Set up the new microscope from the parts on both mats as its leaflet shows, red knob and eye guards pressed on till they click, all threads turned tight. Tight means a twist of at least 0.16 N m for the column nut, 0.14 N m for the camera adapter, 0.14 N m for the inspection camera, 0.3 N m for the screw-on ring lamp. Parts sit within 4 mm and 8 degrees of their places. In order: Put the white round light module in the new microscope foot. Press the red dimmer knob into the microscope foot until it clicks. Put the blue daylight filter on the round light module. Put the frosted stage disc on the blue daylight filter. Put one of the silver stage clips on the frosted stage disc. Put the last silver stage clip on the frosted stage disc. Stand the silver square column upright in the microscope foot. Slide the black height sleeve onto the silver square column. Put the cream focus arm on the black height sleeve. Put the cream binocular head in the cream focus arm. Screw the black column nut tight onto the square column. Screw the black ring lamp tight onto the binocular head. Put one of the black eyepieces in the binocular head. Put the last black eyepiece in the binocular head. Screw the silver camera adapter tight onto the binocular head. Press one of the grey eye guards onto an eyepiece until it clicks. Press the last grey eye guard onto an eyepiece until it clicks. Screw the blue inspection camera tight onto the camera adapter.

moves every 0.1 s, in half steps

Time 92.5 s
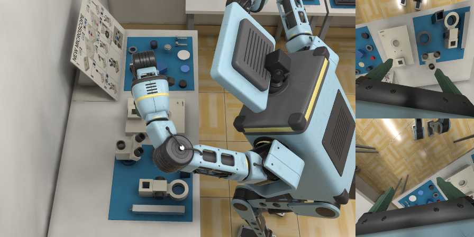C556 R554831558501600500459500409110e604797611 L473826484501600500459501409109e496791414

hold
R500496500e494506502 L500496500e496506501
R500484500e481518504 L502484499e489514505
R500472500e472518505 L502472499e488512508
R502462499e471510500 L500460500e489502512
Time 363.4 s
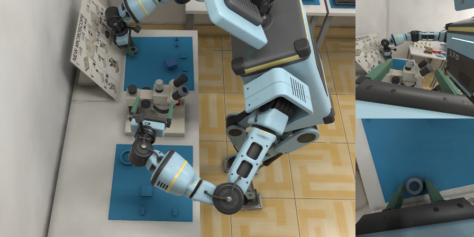C556 R449892606531595500498501400047e502811617 L481818480519508598598500481109e538827394

R500500500500500500460
R500500500499500498490
R500500500500500500490
R502500499500500500490
hold
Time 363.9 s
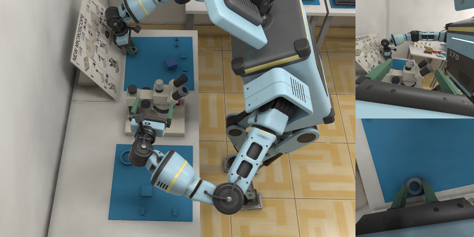C556 R449892606531595500498500400039e502811617 L481818480519508598598500481109e538827394

R500500500
hold
hold
hold
R502482499e498480508
R505464494501500502500
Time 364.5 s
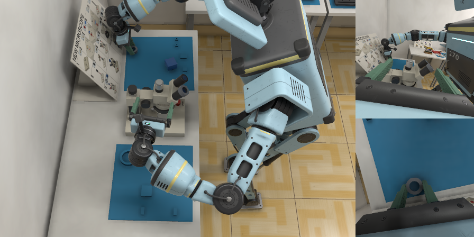C556 R449889605531595500498501400039e502809618 L481818480519508598598500481109e538827394

R515448480501500504500
R530440465500500507500
R540432456500500510500
R552428445500500510500
R560426432501500512500
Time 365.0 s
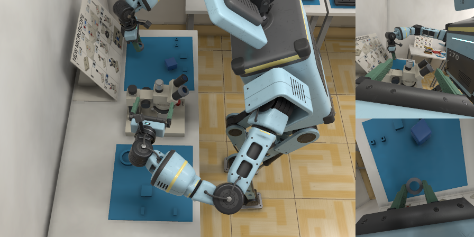C556 R459872593522598501498501400039e508795632 L481818480519508598598500481109e538827394

R564426427500500514500
R565426424500500514500
R566428423499502513500e510452508
R568432422500502514500
R569434419500500514500
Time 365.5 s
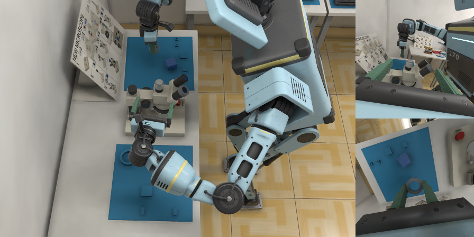C556 R477852572507600502497502400039e512782636 L481818480519508598598500481109e538827394

R567436418500500514500
R566434416500500517500
R566436416500500517500e485446452
R566440416501500516500e483438439
R568442415501500516500
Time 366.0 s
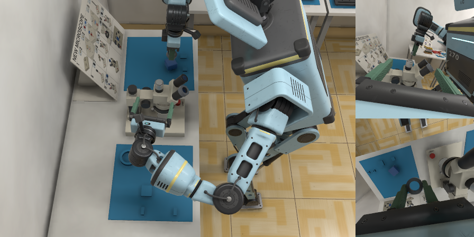C556 R495834548490599503497503400039e508768625 L481818480519508598598500481109e538827394

R567444413501500516500
R565448410501500519500
R561454405501500519500
R552468409501500519500e506446385
R531490421500500517500e510462397
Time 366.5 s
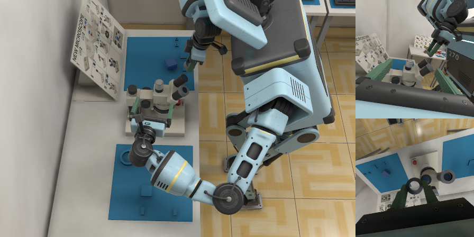C556 R510823523472596505496504400039e505752595 L481818480519508598598500481109e538827394

R511510442499500513500
R491524470
R483526490499500503500
R487514499
R498504501
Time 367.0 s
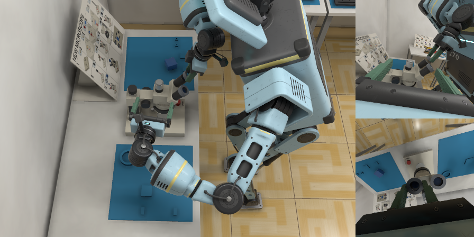C556 R509827517467594505496503400039e505753585 L481818480519508598598500481109e538827394

hold
hold
hold
R493504500501500497500
R488510501
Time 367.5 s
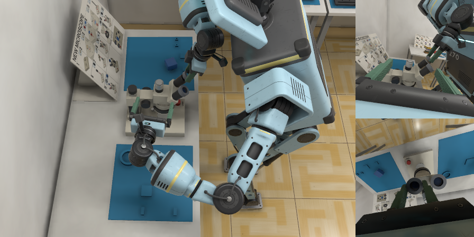C556 R508828517468595505496504400039e504753585 L481818480519508598598500481109e538827394

R488512501499500498500
R488512501
R491512501
R493510500
hold
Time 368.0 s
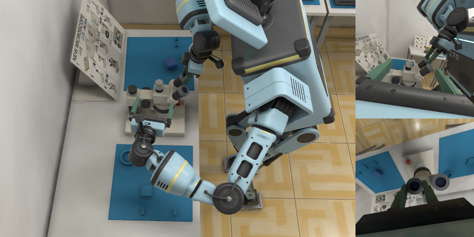C556 R506831518468595504496503400039e503756586 L481818480519508598598500481109e538827394

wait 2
R496506501
R493510500
R490512500
R488514501
R488514501
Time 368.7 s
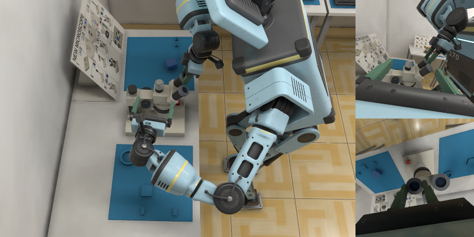C556 R505831518468595504496503400039e503756586 L481818480519508598598500481109e538827394

R488514501
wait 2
R493506500
R497502499500500500510
R500500500500500500509
hold
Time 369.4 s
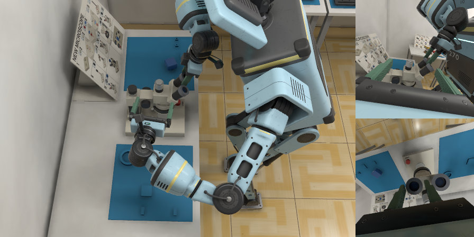C556 R505831518469595504496503400048e503756586 L481818480519508598598500481109e538827394

hold
hold
hold
hold
R509488499
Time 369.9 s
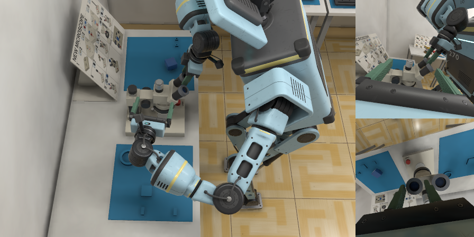C556 R506831518469595504496503400048e503756586 L481818480519508598598500481109e538827394

R520474501 L500500500
R533462509501498497500
R539460522499496496514
R527482547500490493500e507490556
R511514573500486490500e500512585
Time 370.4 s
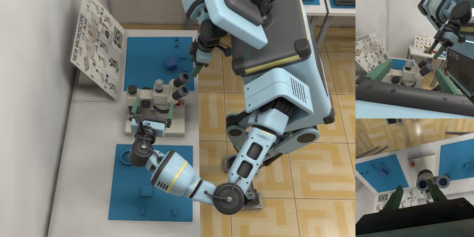C556 R513824525472596502502503400062e506752592 L481818480519508598598500481109e538827394

R492542588501484487500e495538603
R480558591500482486500
R473568588500484486500
R471572585502484489500
R469572582502484489500e523562591
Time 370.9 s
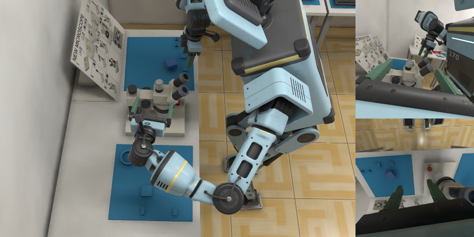C556 R508841549484599499518502402062e507767622 L481818480519508598598500481109e538827394

R466574579502486489500e529556582
R464576578502486489500e532554575
R464578578503486491500e535552566
R462578576503486491500e533548552
R464578575503486491500e532540546
